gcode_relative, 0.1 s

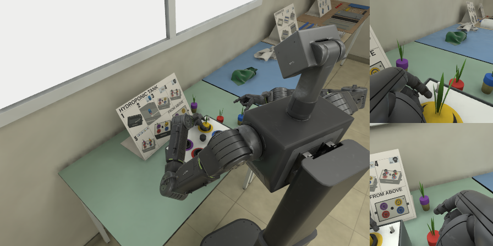R 444 -140 202, 11 76 -65, 99 -14 0, 61, tips 12 -10 103, 13 89 104, 5 36 64, -8 34 56, -18 33 50. L 478 38 129, -23 -67 -71, -94 33 0, 41, tips 13 -2 105, 12 -76 106, 5 -36 62, -8 -34 55, -18 -33 50. Base. Camera -264 518 947, 66 -32 -68, -44 -90 0

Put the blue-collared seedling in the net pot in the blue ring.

T1 G91 G1 X0.0 Y0.0 Z0.0 A0.0 B0.0 C0.0 S53.2
T1 M100 (thumb) 0.0 4.9 1.0
T1 M100 (index) -0.5 -4.0 0.9
T2 G91 G1 X1.0 Y2.8 Z3.7 A0.0 B0.0 C0.0 S41.3
